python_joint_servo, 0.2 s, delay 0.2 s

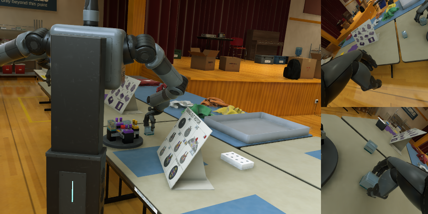R joints 36 43 -57 68 69 -30 -12, 641 -242 846, 0 0 -100, 82 57 0, 46, tips 16 15 123, 26 78 125, 6 78 125, -13 41 66. L joints 17 68 -17 104 73 -59 -4, 591 362 1090, 0 0 -100, -89 46 0, 39, tips 17 -19 124, 26 -74 125, 6 -75 124, -13 -40 66. Torso joints 817. Base. Camera -1250 -332 1425, 97 2 -23, 3 -100 8
right.servo_j([0.635, 0.751, -0.994, 1.181, 1.200, -0.530, -0.211])
right.gripper.move(0.046)
right.move_thumb(0.016, 0.015, 0.123)
right.move_index(0.026, 0.078, 0.125)
right.move_middle(0.006, 0.078, 0.125)
right.move_ring(-0.013, 0.041, 0.066)
left.servo_j([0.301, 1.194, -0.290, 1.814, 1.278, -1.025, -0.067])
left.gripper.move(0.039)
left.move_thumb(0.017, -0.019, 0.124)
left.move_index(0.026, -0.074, 0.125)
left.move_middle(0.006, -0.075, 0.124)
left.move_ring(-0.013, -0.040, 0.066)
torso.move(0.817)
base.move(0.000, 0.000, 0.000)

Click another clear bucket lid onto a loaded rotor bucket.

right.gripper.move(0.018)
right.move_thumb(0.017, 0.029, 0.122)
right.move_index(0.025, 0.068, 0.125)
right.move_middle(0.006, 0.068, 0.125)
left.move_ring(-0.013, -0.041, 0.065)
